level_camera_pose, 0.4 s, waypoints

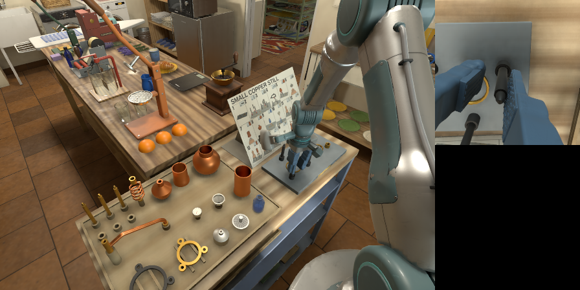R 261 664 623, 0 100 0, -92 0 -39, 26. Base. Camera 738, -2 66 75, 100 3 0
R565666406500600500408500461026 B500500500

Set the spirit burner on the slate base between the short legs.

R565656405500600500408500461026
